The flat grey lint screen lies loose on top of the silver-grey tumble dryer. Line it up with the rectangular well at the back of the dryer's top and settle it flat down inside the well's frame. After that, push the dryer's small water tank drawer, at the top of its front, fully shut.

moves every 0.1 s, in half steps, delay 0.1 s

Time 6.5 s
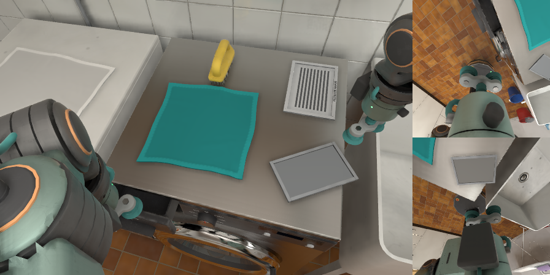C557 R561609315500600500587500549040e595537242 L463599278500600500587500549040e486547198

hold
R494506502500504500500
R484518505500510500500
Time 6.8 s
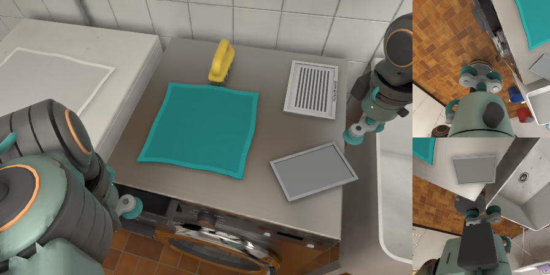C557 R561609315500600500587500549040e595537242 L463599278500600500587500549040e486547198

R470540509500520500500
R457562514500530500500
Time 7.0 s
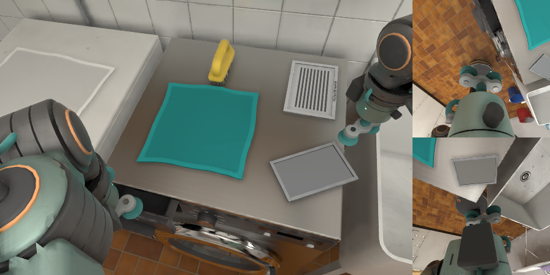C557 R558613316500600500591500542040e593539245 L463599278500600500587500549040e486548198

R451578516500536500500
R455586514502538500500
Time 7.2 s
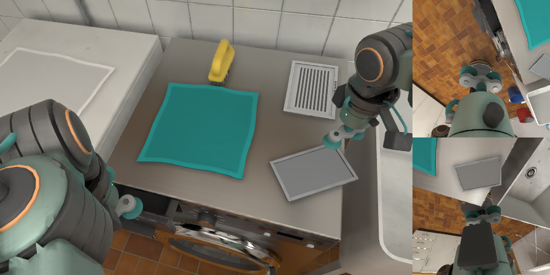C557 R554619317500600499594500533040e592541247 L463599278500600500587500549040e486548198

R463588512502540500500
R470590509502540502500
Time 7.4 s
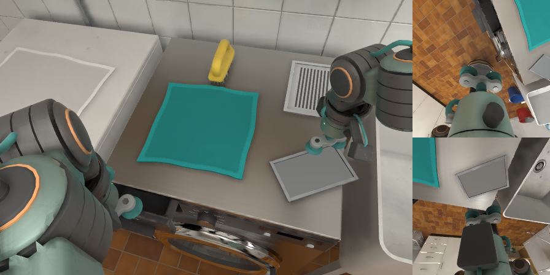C557 R549628319501600500598499520040e589545252 L463599279500600500587500549040e486548198

R476592507500538502500
R484588505500534502500
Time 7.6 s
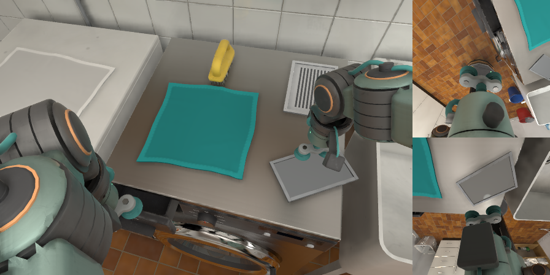C557 R546637319500600500600500506040e587549257 L463599278500600500587500549040e486548198

R492570502500528500500
R498546500502520500500
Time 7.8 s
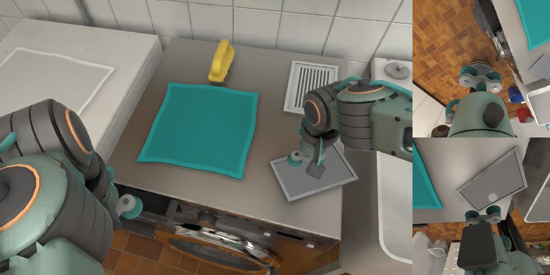C557 R545646320500600500600500494040e586554261 L463599279500600500587500549040e486547198

R500524498502510500500
R500510498
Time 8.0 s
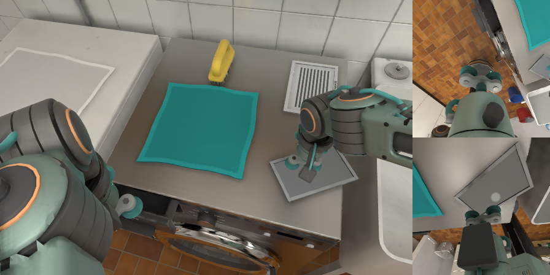C557 R545651320500600500599500487040e585556264 L463599278500600500587500549040e486548198

hold
hold
